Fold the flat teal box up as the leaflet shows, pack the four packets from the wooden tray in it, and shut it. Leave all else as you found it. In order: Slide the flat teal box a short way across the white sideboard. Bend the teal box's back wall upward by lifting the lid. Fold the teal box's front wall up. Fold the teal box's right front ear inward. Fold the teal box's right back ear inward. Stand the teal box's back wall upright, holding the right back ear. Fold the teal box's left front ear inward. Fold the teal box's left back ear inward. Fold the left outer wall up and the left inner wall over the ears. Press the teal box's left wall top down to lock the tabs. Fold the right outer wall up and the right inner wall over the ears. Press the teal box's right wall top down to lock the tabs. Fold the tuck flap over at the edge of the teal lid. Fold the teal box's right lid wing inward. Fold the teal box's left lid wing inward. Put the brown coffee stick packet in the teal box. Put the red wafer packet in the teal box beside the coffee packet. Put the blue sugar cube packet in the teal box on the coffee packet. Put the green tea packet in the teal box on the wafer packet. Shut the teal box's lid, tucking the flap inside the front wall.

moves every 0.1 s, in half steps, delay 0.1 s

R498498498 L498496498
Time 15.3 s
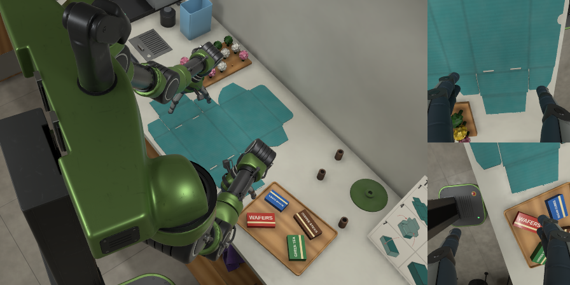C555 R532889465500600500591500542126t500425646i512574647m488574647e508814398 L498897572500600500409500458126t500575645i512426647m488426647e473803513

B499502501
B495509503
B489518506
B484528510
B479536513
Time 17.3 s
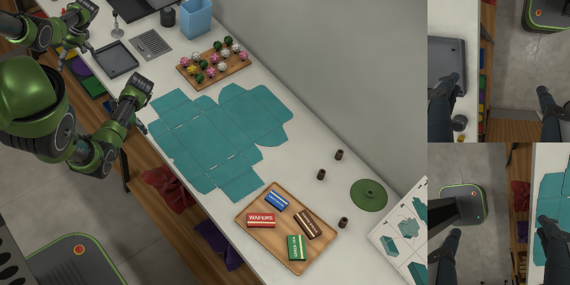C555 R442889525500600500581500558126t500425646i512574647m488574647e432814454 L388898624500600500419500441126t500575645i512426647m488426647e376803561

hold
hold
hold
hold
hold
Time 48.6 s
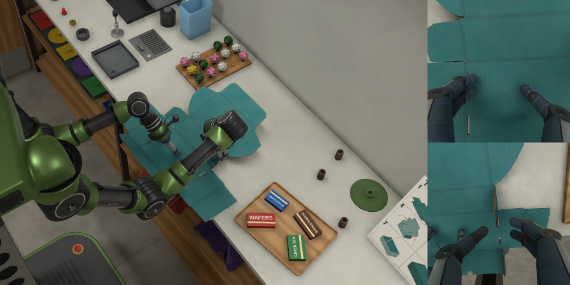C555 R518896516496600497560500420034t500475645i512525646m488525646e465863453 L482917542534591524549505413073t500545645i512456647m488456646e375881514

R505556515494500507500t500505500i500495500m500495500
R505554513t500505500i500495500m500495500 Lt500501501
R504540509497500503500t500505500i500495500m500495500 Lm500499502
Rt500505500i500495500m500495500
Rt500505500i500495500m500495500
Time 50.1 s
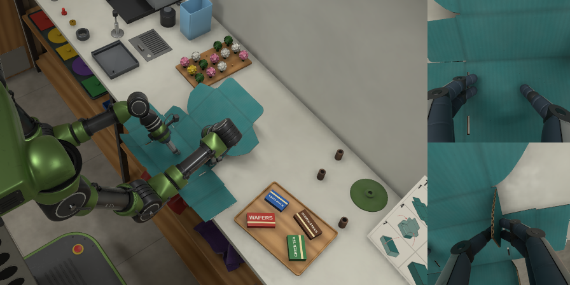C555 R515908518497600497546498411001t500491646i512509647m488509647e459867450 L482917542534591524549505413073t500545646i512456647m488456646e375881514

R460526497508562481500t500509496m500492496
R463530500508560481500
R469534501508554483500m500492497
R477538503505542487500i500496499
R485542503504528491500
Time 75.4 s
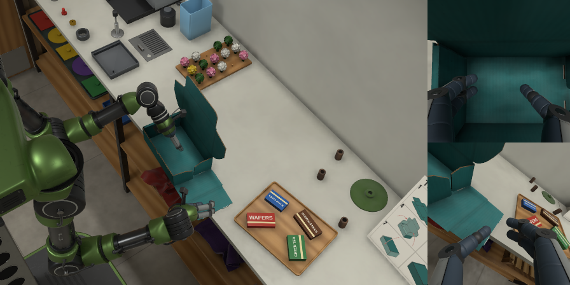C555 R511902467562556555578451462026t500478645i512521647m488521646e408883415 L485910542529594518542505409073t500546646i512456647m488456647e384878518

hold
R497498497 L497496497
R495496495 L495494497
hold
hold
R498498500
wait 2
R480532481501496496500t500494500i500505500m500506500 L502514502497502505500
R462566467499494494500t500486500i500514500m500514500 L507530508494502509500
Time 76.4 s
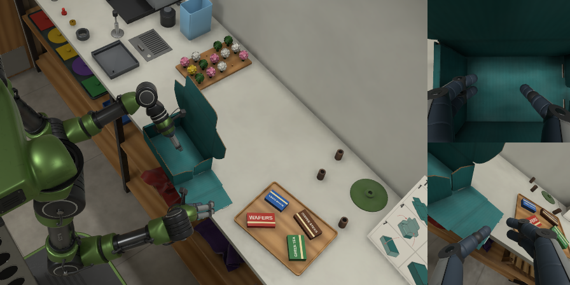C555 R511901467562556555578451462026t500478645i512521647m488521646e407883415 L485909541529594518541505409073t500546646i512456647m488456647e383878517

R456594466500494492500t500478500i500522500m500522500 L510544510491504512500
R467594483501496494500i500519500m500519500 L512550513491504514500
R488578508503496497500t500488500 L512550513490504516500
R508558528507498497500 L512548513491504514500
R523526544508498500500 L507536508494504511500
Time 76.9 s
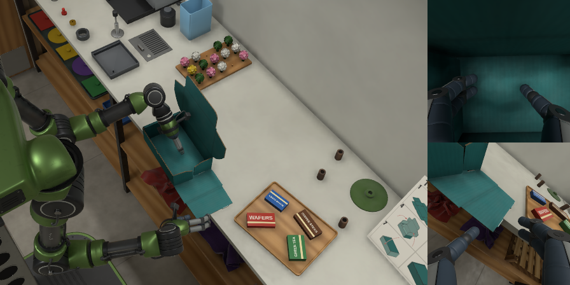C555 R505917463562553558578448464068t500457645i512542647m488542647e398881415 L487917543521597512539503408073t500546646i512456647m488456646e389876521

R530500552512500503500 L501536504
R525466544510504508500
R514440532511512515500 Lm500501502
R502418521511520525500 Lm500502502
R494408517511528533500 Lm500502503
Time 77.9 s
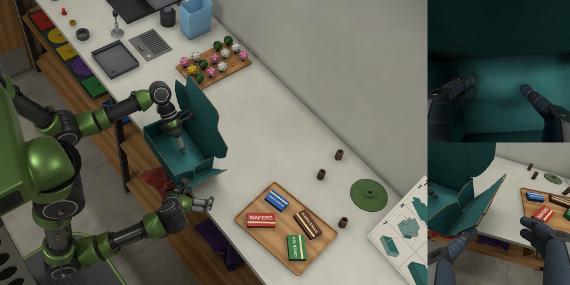C555 R506897475561561550575478437073t500454645i512544647m488544646e406883413 L488917544517598509537502407074t500546645i512456647m488455646e393873523

R473450576512544529500 Lm500503503
R480466584511540525500
R487478589508534520500
R492492592505524515500t500500501 Lt500498501
R494506591502514511500
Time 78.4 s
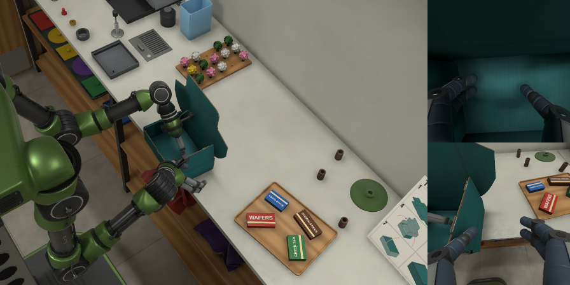C555 R501887490561570537555497417071t500455645i512544647m488544646e411883412 L488917544517598510537503407074t500546645i512456647m488455647e394873523

R493524587500506508500
R495542581499502506500t500498500 L497538503501500496500m500503502
R499558571497500505500 L494538501512500474500
R503570560t500496500 L490538500524500454500t500498501
R513580544497500503500t500496499 L492538500524500456500
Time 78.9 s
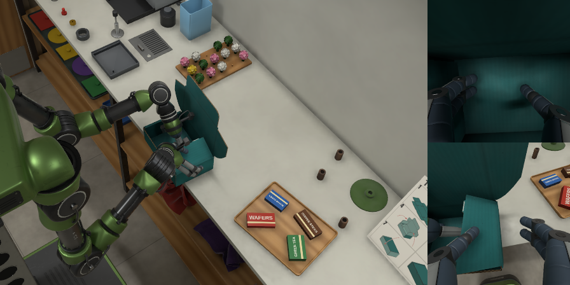C555 R499892506558574533550500413070t500457646i512544647m488544646e419883417 L488917544520597511537503407074t500546645i512456647m488455647e392874522

R520586529497500503500 L494538501m500504502
R530584511496502501500t500497499
R535578497494504499500t500498500
R534564485487512493500
R529548478483520486500t500501500
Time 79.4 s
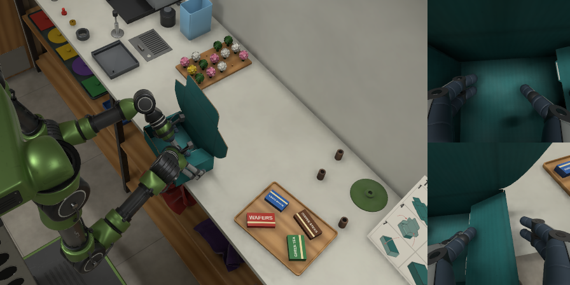C555 R503908512558576531549499413075t500452645i512544647m488544646e421883419 L487917543539590521538506408073t500546645i512456647m488455647e380879517

R524524475480524481500 Lt500497502
R520504476482522482500t500503500
R515490477485520482500t500504501
R513484476487518483500 Lm500505501
R514484474490518481500t500505501 Lt500498500i500501500m500503501
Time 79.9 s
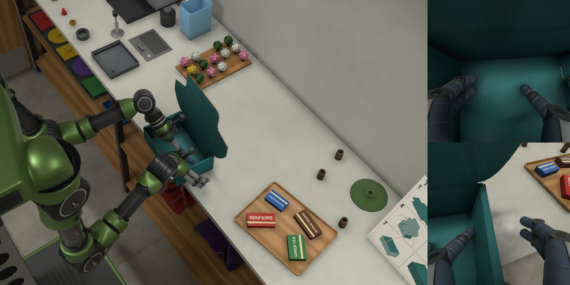C555 R507913506569571513535483408076t500451645i512544647m488544646e420884418 L487917543539590521538505408073t500546646i512456647m488455647e380879517

R513486476491516484500t500507500 Lt500494499i500505500m500505500
R513500480497510487500t500511500 L499538504502498502500t500487498i500510499m500509499
R509516488500506490500t500516501 L500538502t500483498i500511499m500511500
R508528493502502492500t500520501 Lt500486499i500505499m500509500
R505536495501502494500t500522501 Lt500492500i500499500m500506501
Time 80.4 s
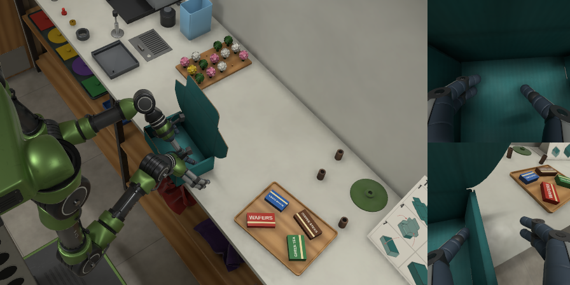C555 R508910503577564505525477406084t500442644i512544647m488544646e418884416 L487917544539589521538505408067t500544645i512464646m488456645e380879517

R507540495501502496500t500524500 Lt500498501i500495501m500504502
R508544493498500498500t500524500 Lt500500501i500494501m500503502
R508542493496500499500t500524500 Lt500501501
R508540492496500501500t500524500 Lt500502501i500496500m500501501
Rt500524500
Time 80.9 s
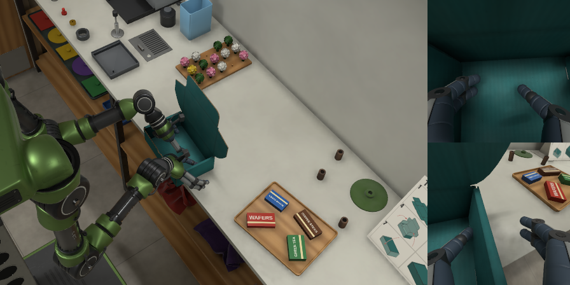C555 R507913504579560509526481405077t500449644i512544647m488544646e417883414 L487917544539589522539506408066t500541644i512460647m488457645e380879517

Rt500523500 Lt500502501
R511530486489502502500t500523500 Lt500503501i500498500m500500502
hold
R512530484t500523499
hold
R512526490489496514500t500523499 Lm500499501
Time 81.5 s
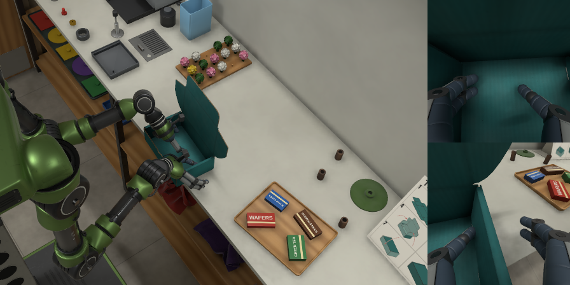C555 R507914505579560511527483405073t500453645i512544647m488544646e416883414 L487917544539589522539506408067t500541644i512457647m488457645e380879517

R513520507486482534500
R513514517489476543500t500523499 Lt500503501
R511510517490478537500
R509504504490492518500t500516498
R510496484486506499500t500511499
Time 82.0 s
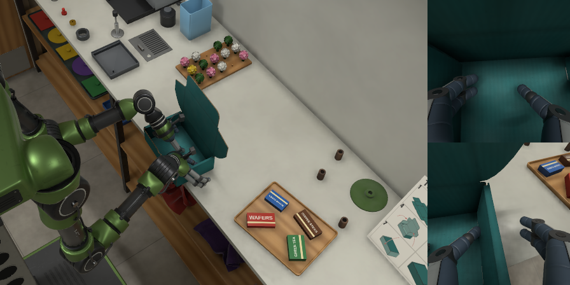C555 R508914508565574518539487409064t500463646i512544647m488544646e421884419 L487917544539589522538505408067t500541644i512457647m488456645e380879517

R513488470485516484500t500508499
R514482462487518477500t500508499
R514480462491518476500t500509499
R516478465493516476500
R514482472496514481500
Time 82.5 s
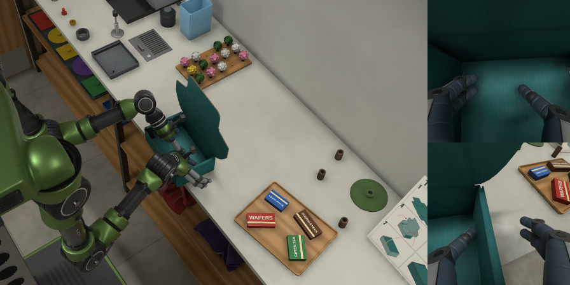C555 R509912504571570508532477408072t500454646i512544647m488544646e420884419 L488917543539589522538506408068t500542644i512457647m488458645e380879517

R513488480t500516498
Rt500517498
Rt500518498
Rt500520498
hold
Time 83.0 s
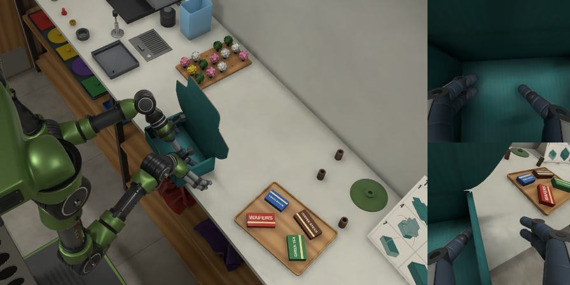C555 R510910501577564502525473407076t500451645i512544647m488544646e419884417 L488917543539589522538506408068t500542644i512457647m488458645e380879517

R507498495t500521498
R507508495503500497500t500522498
R509518496505500497500t500522498
R509528496507498495500t500522498
R509536496
R507538495505498497500t500520499
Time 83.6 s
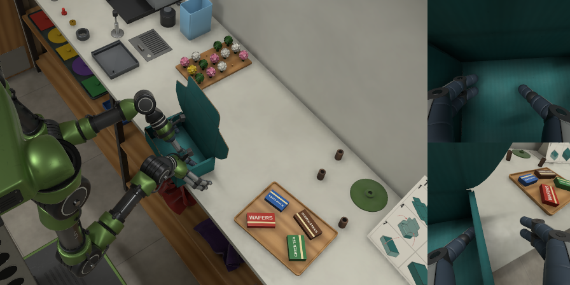C555 R510911502578562506526476406071t500455645i512544647m488544646e418883416 L488917543539589522538506408068t500542644i512457647m488458645e380879517

R508540493
R507534495502498500500t500517499
R507532495500498500500t500515499
Rt500513500
Rt500511500
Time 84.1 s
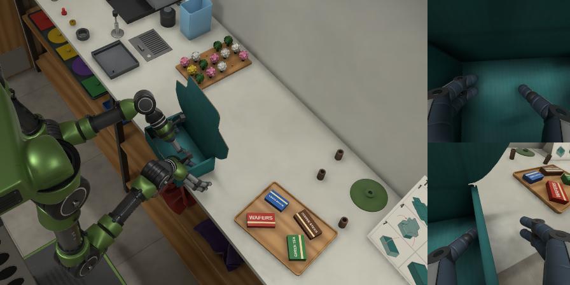C555 R509914503578562510528481406066t500461645i512544647m488544646e417883415 L488917543539589522538506408068t500542644i512457647m488458645e381879517

R508528492t500510500
R508526492t500508500
Rt500507500
Rt500506500
Rt500505500
R507514495t500505500
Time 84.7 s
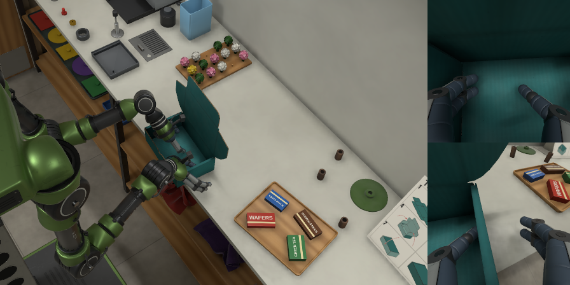C555 R509914503577563510528480406067t500460646i512544647m488544646e417883415 L488917543539589522538506408068t500542644i512457647m488458645e381879517

R504492501t500504500
R501470504500496498500t500503500
R498448510505490503500t500503500
R498428510510482512500t500502500
R499420504515472524500t500500499
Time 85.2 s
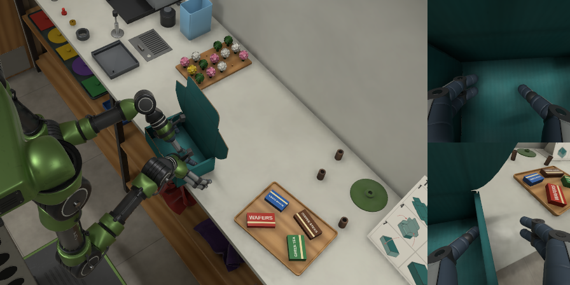C555 R509909504576564512531481407066t500460646i512544647m488544646e418884415 L488917543539589522538506408067t500542644i512457647m488458645e380879517

R505416497515462524500t500497500
R510418492515452518500t500495500
R515424487510444500500t500495500
R520430482508436481500
R524436476505432466500
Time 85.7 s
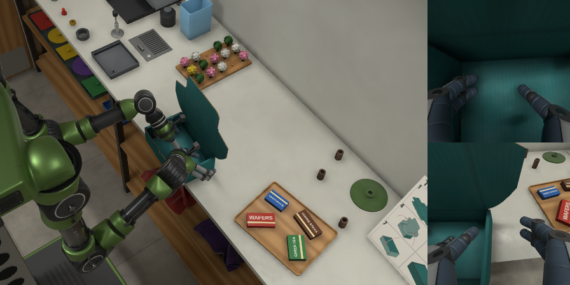C555 R510892503561569540559494420071t500456646i512544647m488544646e421883419 L488917543539589522538506408067t500542644i512457647m488458645e380879517

R524440476505428456500t500499500
R521452480502440462500
R513470488502462474500
R507488497
hold
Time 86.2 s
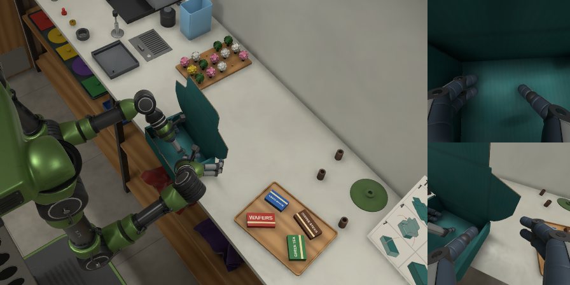C555 R514881499554553566583478449072t500455646i512544647m488544646e427883421 L488917543539589522538506408067t500542644i512457647m488458645e380879517

hold
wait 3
R501504504
R503506507
hold
hold
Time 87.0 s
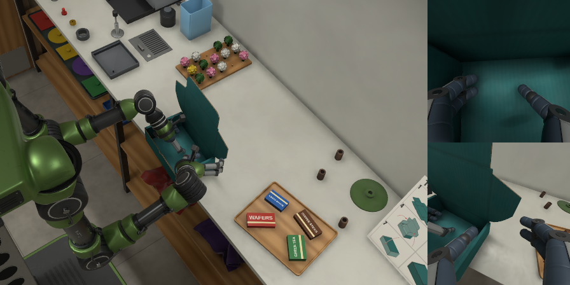C555 R514882499554553566584477450072t500455646i512544647m488544646e427883421 L488917543539589522538506408067t500542644i512457647m488458645e380879517

hold
hold
R506488501506476481500t500508500i500492500m500491500
R509474498513454460500t500512500i500488500m500488500
R511464496520434445500t500512500i500488500m500488500
R512460501523430440500t500512500i500488500m500488500
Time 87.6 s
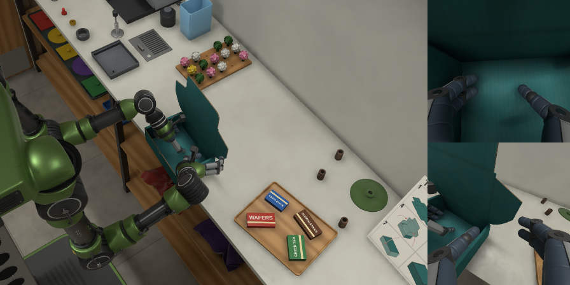C555 R514880499551546573586471458061t500461646i512539647m488538646e428883421 L488917543539589522538506408067t500542644i512457647m488458645e380879517

R524458524526426444500t500504499i500497499m500497499
R534460548529426453500t500514496i500489498m500489498
R543462577528430465500t500502500i500498500m500499500
R543468595528440475500t500513497i500490498m500491498
R526478598520458484500t500498502i500499501m500500501
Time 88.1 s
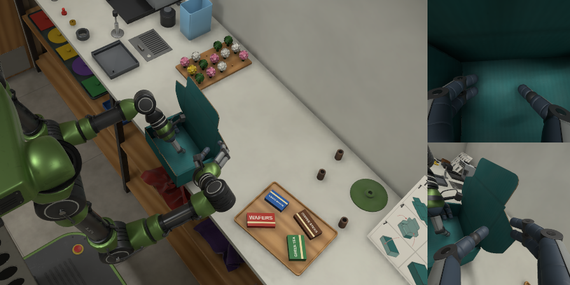C555 R518871505517515597582443494033t500476644i512526646m488526645e446879426 L488917543539589522538506408067t500542644i512457647m488458645e380879517

R505486587511476488500t500508498i500493499m500494499
R489492569502488480500t500495502i500502501m500502502
R485494552501494466500
R486492534499498447500
R487492520499498430500m500501500
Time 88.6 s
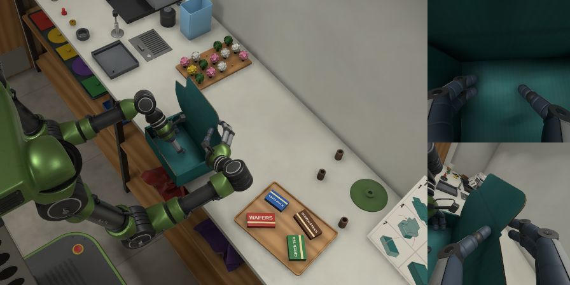C555 R520867522498506600573432505030t500477645i512523646m488524646e457874434 L488917543539589522538506408067t500542644i512457647m488458645e380879517

R486492509499498420500
R485494505498498416500
R483496504498498414500
R482498506496498413500i500498500
R483502504497498411500i500497500
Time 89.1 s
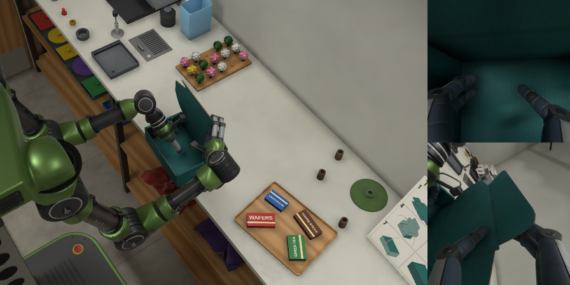C555 R516865524499506600528404506036t500472646i512528647m488525646e451876433 L488917543539589522538505408067t500542644i512457647m488457645e380879517

R485504505497498409500i500496500
R483508504497498409500
R485510505497498409500t500505499m500498500
R485514505497496409500t500509498i500492498m500494499
R485516505495496409500t500511497i500490497m500492498
